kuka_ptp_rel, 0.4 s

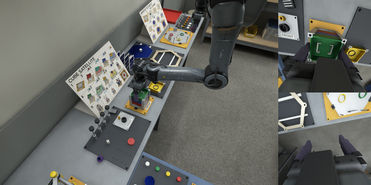R joints -17 102 -45 129 -30 -23 112, 170 -440 215, 0 0 -100, 0 -100 0, 94. L joints -18 -1 7 104 -12 -85 5, 318 271 93, 0 0 -100, 0 -100 0, 94. Torso joints 707. Base. Camera 47 858 862, 28 -59 -76, -90 -43 0

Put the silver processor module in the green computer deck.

R: PTP_REL {A1 0.00, A2 0.08, A3 -0.05, A4 0.03, A5 0.06, A6 0.02, A7 0.00}
L: PTP_REL {A1 2.08, A2 1.90, A3 0.26, A4 6.66, A5 -9.11, A6 -10.40, A7 -13.35}
L: GRIP(84.4)
